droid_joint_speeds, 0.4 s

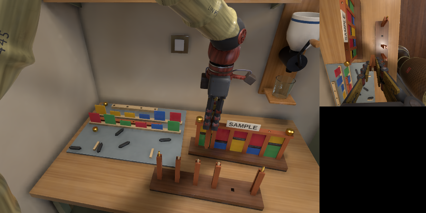R joints 3 7 24 89 1 59 -123, 592 -22 1085, 0 2 -100, -87 -49 -1, 17. Torso joints 217. Base. Camera 119 -228 1490, 61 55 -57, 66 -75 -2

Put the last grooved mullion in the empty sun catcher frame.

[0.46, 0.07, 0.04, -0.02, 0.00, -0.09, -0.46, 0.93, 0.000, 0.000, 0.000, 0.000]
